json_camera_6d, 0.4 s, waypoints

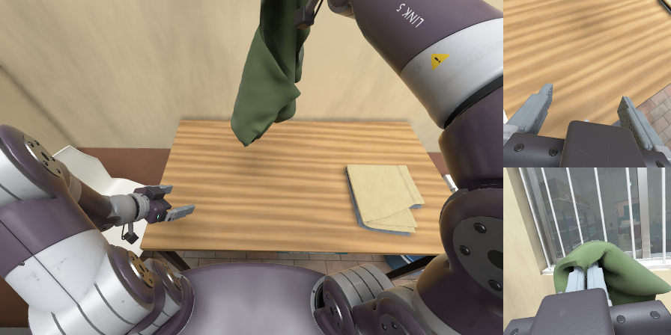R 73 -394 332, -23 -87 43, 97 -18 14, 7. L -220 96 658, 46 -1 89, 76 52 -39, 94. Base. Camera 1602, 0 -60 -80
{"right": {"position": [0.073, -0.394, 0.332], "rotation": [0.045, -0.453, -0.890, 0.973, -0.183, 0.142], "gripper": 0.007}, "left": {"position": [-0.220, 0.096, 0.658], "rotation": [0.460, -0.853, -0.246, 0.761, 0.521, -0.386], "gripper": 0.094}, "base": [0.000, 0.000, 0.000]}

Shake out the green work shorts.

{"right": {"position": [0.100, -0.408, 0.317], "rotation": [0.058, -0.381, -0.923, 0.992, -0.082, 0.096], "gripper": 0.006}, "left": {"position": [-0.220, 0.096, 0.658], "rotation": [0.460, -0.853, -0.244, 0.761, 0.521, -0.386], "gripper": 0.094}, "base": [0.000, 0.000, 0.000]}
